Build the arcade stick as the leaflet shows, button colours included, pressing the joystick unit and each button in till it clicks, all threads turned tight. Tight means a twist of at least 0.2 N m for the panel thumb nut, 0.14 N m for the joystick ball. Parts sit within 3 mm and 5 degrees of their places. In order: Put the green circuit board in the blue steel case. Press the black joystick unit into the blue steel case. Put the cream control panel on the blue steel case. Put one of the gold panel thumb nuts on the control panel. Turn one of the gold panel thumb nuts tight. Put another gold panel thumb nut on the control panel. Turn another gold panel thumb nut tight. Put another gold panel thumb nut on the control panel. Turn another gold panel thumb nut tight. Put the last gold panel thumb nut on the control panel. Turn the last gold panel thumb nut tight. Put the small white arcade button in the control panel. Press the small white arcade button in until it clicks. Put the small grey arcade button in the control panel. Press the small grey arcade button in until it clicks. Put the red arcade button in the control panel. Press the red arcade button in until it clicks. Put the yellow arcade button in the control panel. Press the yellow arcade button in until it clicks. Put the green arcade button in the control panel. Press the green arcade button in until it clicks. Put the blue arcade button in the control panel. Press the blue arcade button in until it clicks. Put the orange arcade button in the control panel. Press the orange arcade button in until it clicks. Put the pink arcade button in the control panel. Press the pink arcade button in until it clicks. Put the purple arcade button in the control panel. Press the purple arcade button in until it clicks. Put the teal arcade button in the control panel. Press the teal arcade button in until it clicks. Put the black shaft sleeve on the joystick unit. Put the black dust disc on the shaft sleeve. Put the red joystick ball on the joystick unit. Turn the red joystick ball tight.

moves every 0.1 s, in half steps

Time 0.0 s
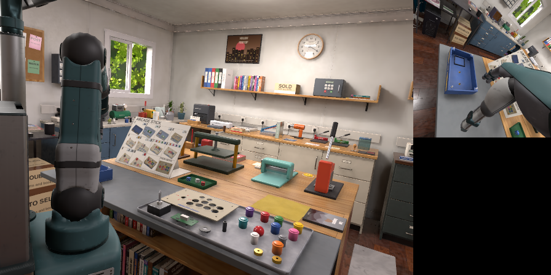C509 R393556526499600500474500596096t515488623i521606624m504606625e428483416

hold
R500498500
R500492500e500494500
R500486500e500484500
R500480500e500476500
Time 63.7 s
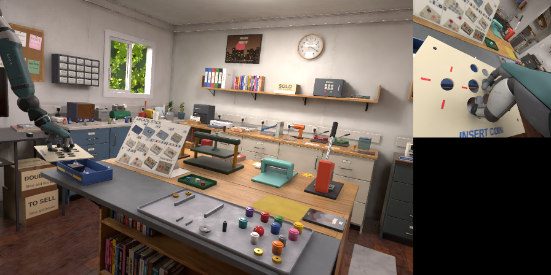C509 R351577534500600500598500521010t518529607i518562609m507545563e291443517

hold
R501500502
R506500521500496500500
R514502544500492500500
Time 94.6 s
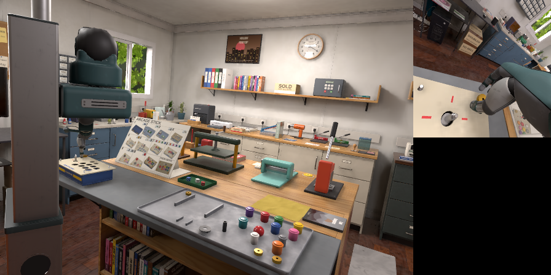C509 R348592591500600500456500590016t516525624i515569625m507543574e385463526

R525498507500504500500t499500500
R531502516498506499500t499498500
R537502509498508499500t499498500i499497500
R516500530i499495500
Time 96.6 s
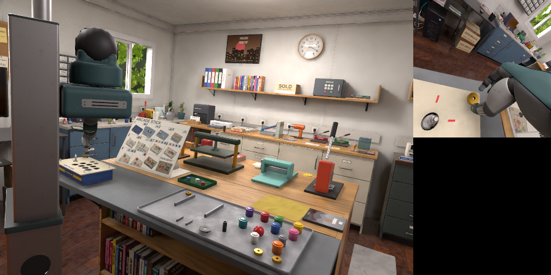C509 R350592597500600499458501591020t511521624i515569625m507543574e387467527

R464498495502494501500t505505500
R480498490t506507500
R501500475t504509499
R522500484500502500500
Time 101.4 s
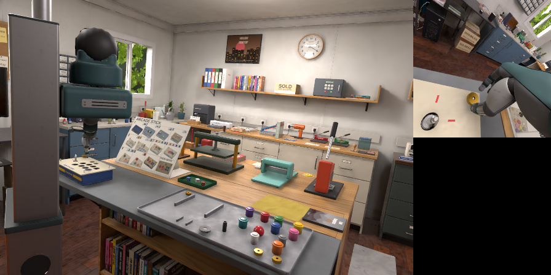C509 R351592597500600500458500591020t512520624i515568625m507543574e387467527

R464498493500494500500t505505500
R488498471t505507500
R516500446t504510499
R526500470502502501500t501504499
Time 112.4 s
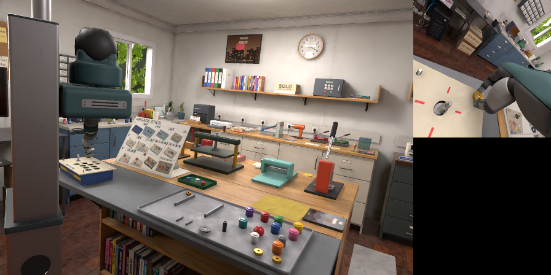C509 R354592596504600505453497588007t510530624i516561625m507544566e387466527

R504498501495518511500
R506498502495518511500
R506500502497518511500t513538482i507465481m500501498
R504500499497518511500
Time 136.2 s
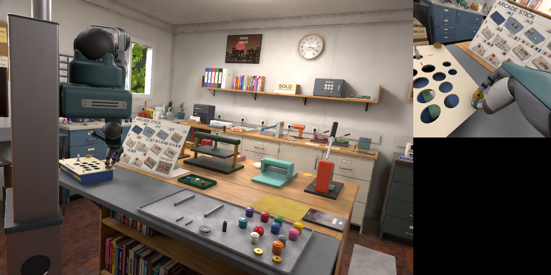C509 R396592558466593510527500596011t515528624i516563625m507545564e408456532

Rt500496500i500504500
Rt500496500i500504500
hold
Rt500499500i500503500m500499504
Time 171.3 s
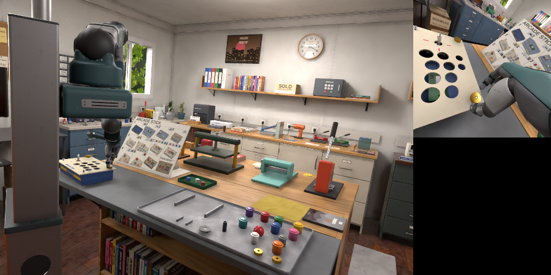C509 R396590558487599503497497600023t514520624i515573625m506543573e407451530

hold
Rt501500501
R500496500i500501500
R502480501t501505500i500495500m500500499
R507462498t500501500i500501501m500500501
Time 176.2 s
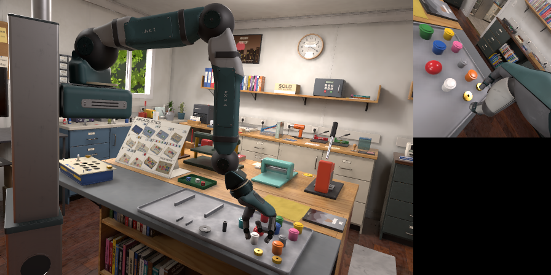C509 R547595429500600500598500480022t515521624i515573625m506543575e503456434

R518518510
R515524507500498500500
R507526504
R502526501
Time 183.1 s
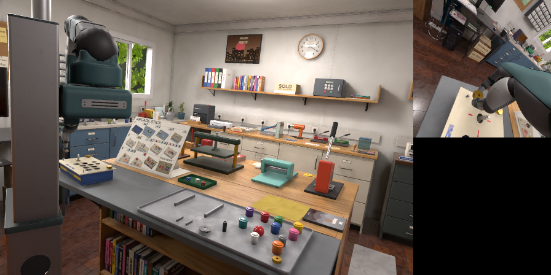C509 R336582574500600500445500584008t515530624i515563625m507544563e377451518

R479536502500496500500
R492524500
R498508499
hold
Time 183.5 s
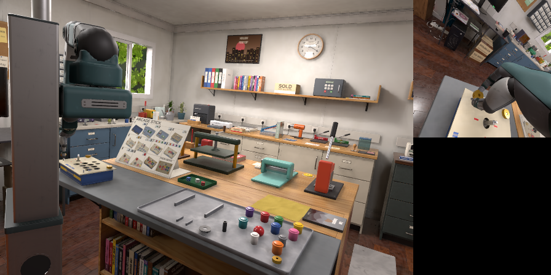C509 R334588574500600500444500583008t515530624i515563625m507544563e375457519

hold
R502506501
R502512501
R502514501
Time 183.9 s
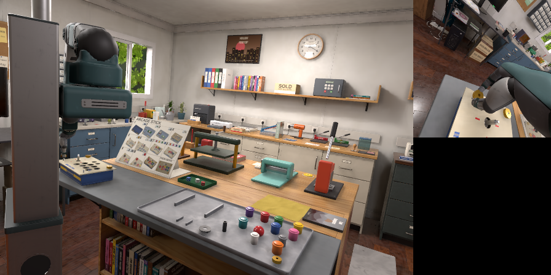C509 R334589574500600500444500583008t515530624i515563625m507544563e375458519

R500514500
hold
R501502498
hold
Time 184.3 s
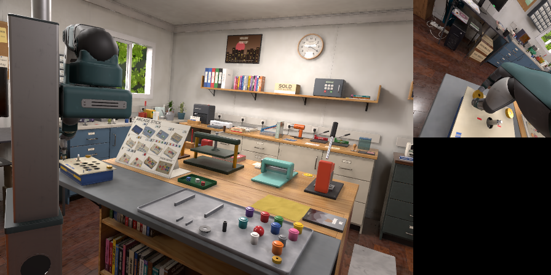C509 R334591574500600500444500583008t515530624i515563625m507544563e375459520

hold
R500504500t501519494i503481494
R500508500
Rt500506498i501494498
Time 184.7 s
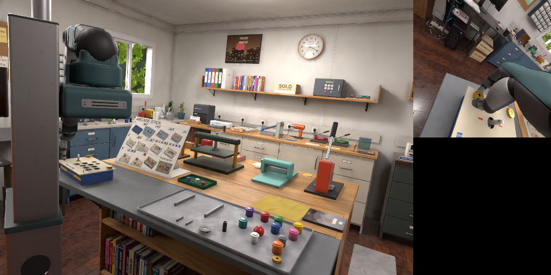C509 R334592574500600500444500583008t514531624i515563625m507544563e375460520

Rt501499500i500501500
Rt501497500i500503500
Rt501496500i500504500
hold
Rm500500501
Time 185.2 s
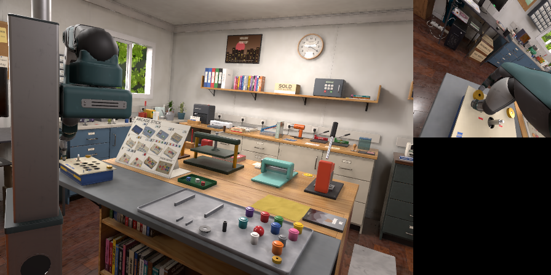C509 R334592574500600500444500583015t515526624i515567625m507544563e375460520

Rt500498500i500501500m500499505
Ri500501500m500500506
Ri500501500m500500506
R502500501m500500502
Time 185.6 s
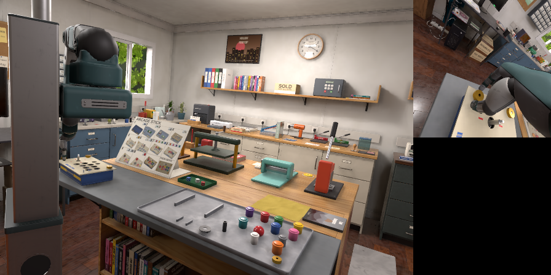C509 R334592574500600500444500583017t515525624i515569625m507544570e375460520

R502506501m500500502
R499510502m500500502
R499508502
Rm500500502
Rm500500502
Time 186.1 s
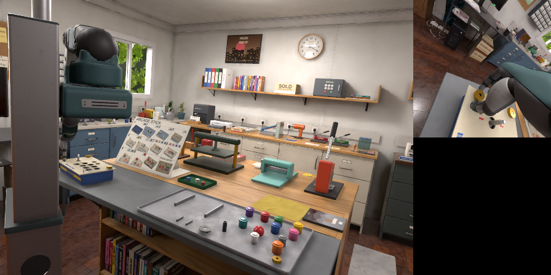C509 R334593574500600500444500583018t515524624i515569625m507544572e375462520

hold
R499502498m500500502
R489494488502498501500t501501501
R480486477502494501500t501501501
R492488471
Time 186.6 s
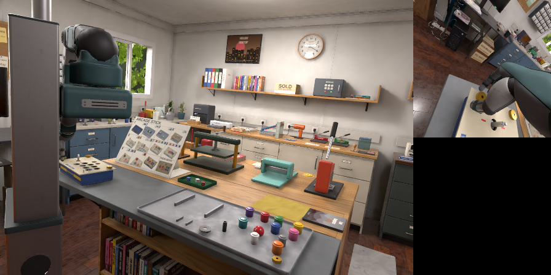C509 R332592572500600500442500582017t515524625i515569625m507544574e374460519

R511496472500500500500
R517498499500504500500
R517498526500506500500t500499499
R529500523500508500500
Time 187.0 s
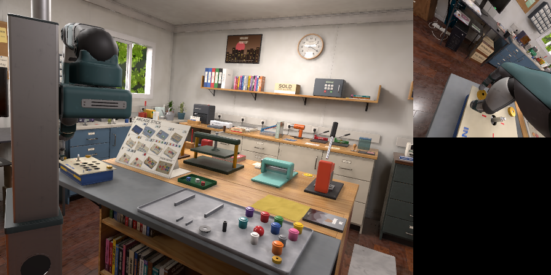C509 R334591571500600500443500582017t515525625i516571626m507544574e374459519

R538502513500508500500
R512502531
R479500550i500494499
R472500525500498500500i500497500
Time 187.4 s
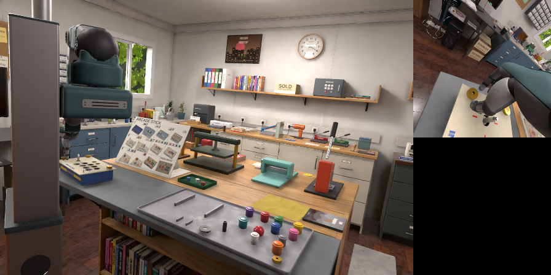C509 R335591578500600500446500584018t515524624i515569625m507544574e376461521

R479500487500494500500i500499500
R472498481500494500500t503505500i500501500
R466498488500494500500
R490498470t505508500
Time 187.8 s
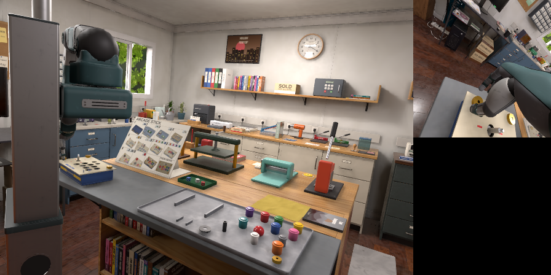C509 R330591576500600500443500582023t513518625i515569625m507544574e374462519

R521500450t504510499
R531500474t501504500
R523500513500504500500t499499500
R527500521500508500500
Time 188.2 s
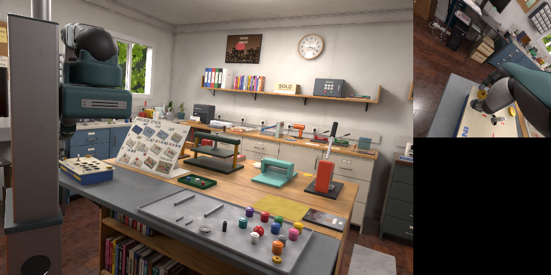C509 R334591571500600500443500582016t516526624i516571626m507544574e374459519

R536500513500508500500i499497500
R514500531
R479500550i500494499
R472500525500498500500
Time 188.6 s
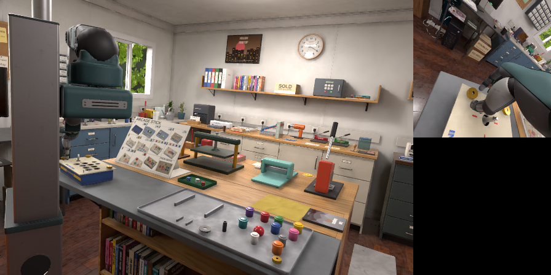C509 R336591577500600500446500584017t515525624i515570626m507544574e376461521

R477500487500496500500i500499500
R470498481500494500500i500501500
R466498488500494500500t505505500
R490500470502496501500t506507499
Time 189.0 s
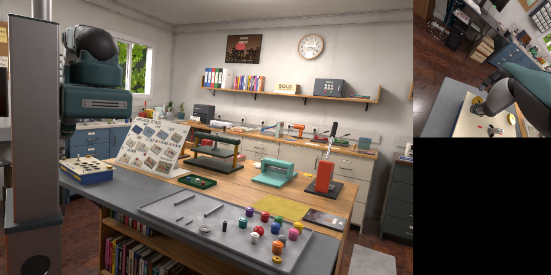C509 R331591576500600500443501582023t512518625i515569625m507544574e374462519

R521500450t505509499
R531498474500502500500t502504499
R526498512500506500500t499500500
R527502521500508500500t498498500
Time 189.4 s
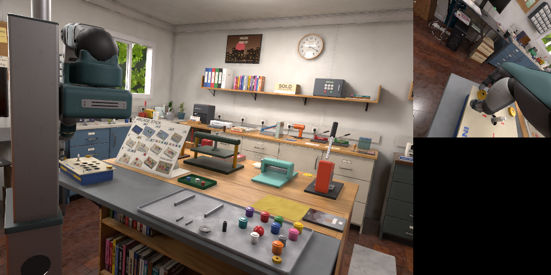C509 R334591571500600501443499582016t517526624i516571626m507544574e374459519

R536502513500508500500
R514500531i499496500
R481500551i500494500
R472500525498498499500i500497500
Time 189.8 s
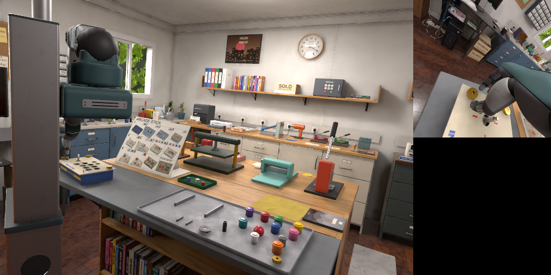C509 R335591578500600500446499584017t515524624i515569626m507544574e376461521

R477500487500496500500i500499500
R470498481502494501500t503505500i500501500
R466498488500494500500
R490500470500496500500t505508500
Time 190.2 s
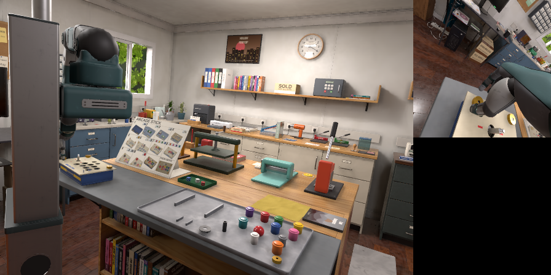C509 R330591576500600500443500582023t513518625i515569626m507544574e374462519

R521500450t504509500
R531498474500502500500t501504500
R524498511500506500500t499499500
R527502521500506500500
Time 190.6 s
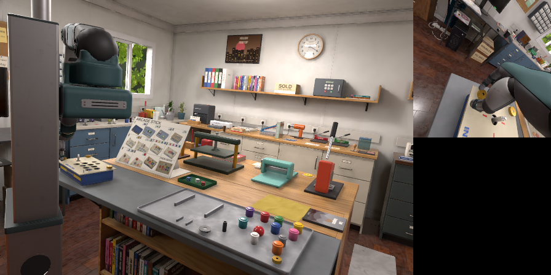C509 R334591571500600500444500583016t516526625i516571626m507544574e374459519

R536502513500506500500i499497499
R514500531
R481500551i500493499
R472500525i500497500
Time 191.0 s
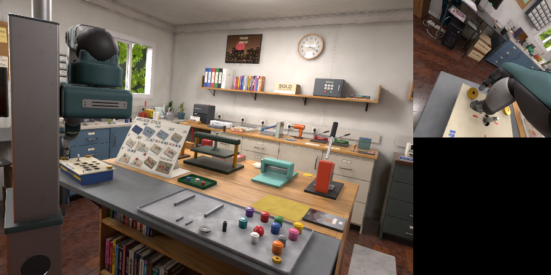C509 R335592578500600500446500584017t515524625i515569625m507544574e376461521

R477500487500496500500i501500500
R470498481500494500500i500501500
R466498488500494500500t505505499
R492500471502496501500t506507499
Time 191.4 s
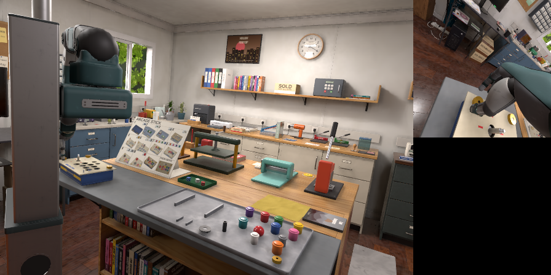C509 R331592576500600500443500582023t512518625i515569625m507544574e374462519

R523500451t504509499
R529498473500502500500t501504499
R524498511500506500500t499500500
R527502521500506500500
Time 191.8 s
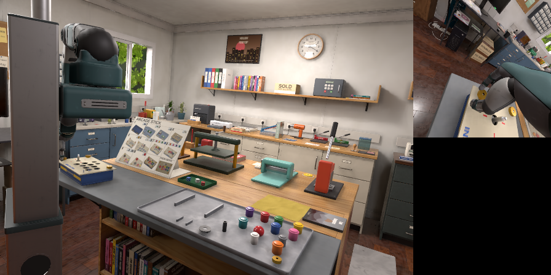C509 R334591571499600501443499582016t517526624i516571626m507544574e374459519

R535502515498506499500t498498501
R514500531498506499500
R481500551500502500500i500494499
R472500525500498500500i500497500
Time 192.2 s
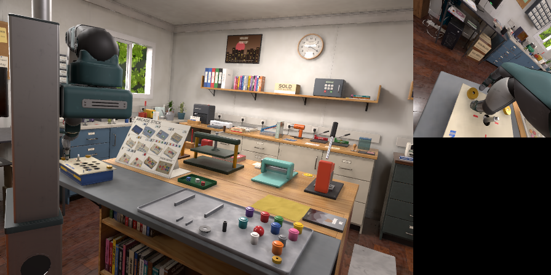C509 R336592577500600500446500584018t515524625i515570625m507544574e376462521

R477500487500494500500i500499500
R470498481502494501500t504504499
R466498488502494501500t506505499i500501500
R490500470500496500500t507507499
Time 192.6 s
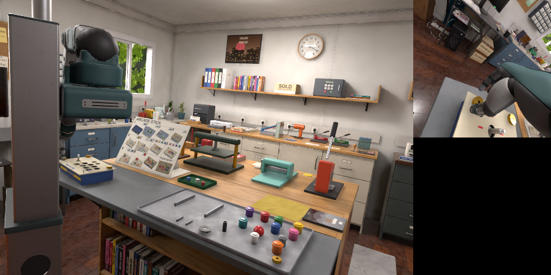C509 R331592576500600500443500582023t512518625i515569625m507544574e374462519

R523500451t505509499
R531500474500502500500t501504500
R524500511500506500500t499500500
R528502519500508500500t498498500
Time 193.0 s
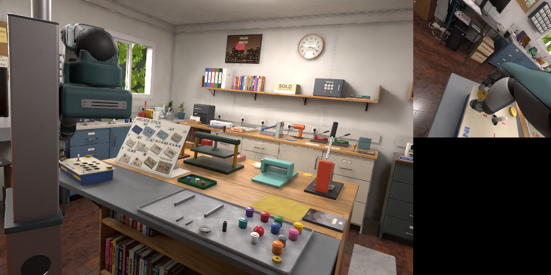C509 R334592571500600500443500582016t517526624i516571626m507544574e374459519

R536502513500508500500i499498500
R514500531i500496499
R479498550i500493499
R472500525500498500500i500497499
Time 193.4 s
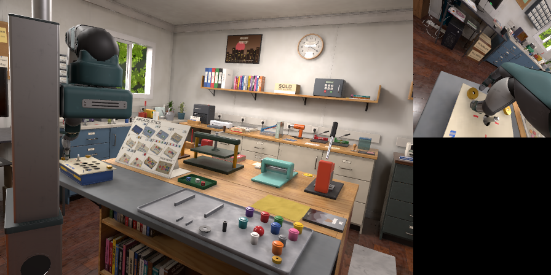C509 R336592577499600500446499584018t516524624i515570625m507544574e376462521

R477500487500494500500
R470500481500494500500t503505500i500501500
R463500491500494500500t505506500
R481500486t505508500
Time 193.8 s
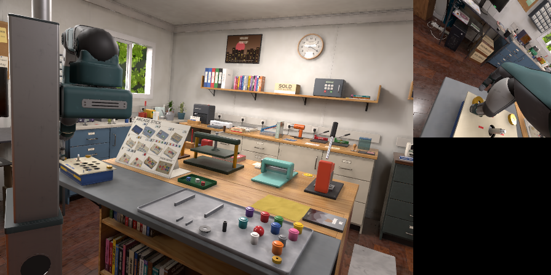C509 R331592576500600500443500582023t512518625i515569625m507544574e374463519

R507498477t504510499
R525498487500502500500
R530498505500504500500t499500500
R518500510500504500500t498498500
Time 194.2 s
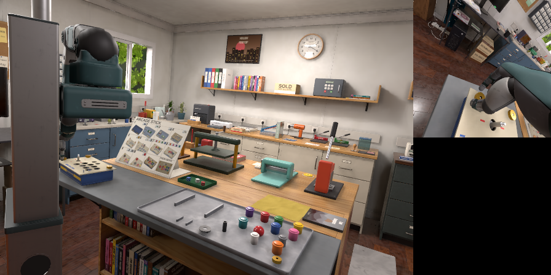C509 R333592574500600500444500583014t517527624i515569625m507544574e375460519

Rt498497500
hold
hold
R489498488500498500500
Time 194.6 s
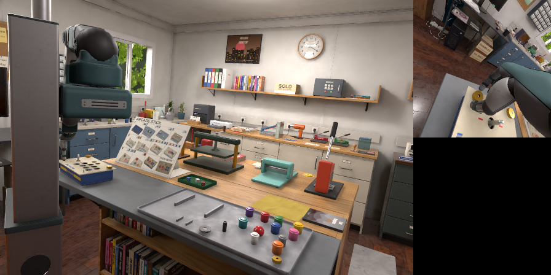C509 R334592574500600500444500583017t515524624i515569625m507544574e375461520

R482498476500494500500
R495498469
R511500472
R516500501500502500500
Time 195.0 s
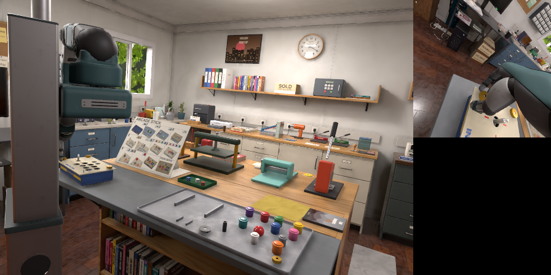C509 R333592569500600500442500582017t515524624i515569625m507544574e373459518

R517500526500506500500
R529500521500508500500i499499500
R538500511500508500500
R514500531i499495500
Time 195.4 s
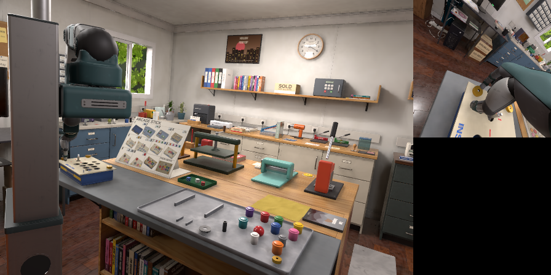C509 R336592572500600500445500584020t515524624i515575626m507544574e376459520

R478500552i500493499
R471500527500498500500
R479500487500496500500i501500500
R473498479502494501500t503504500i500501500
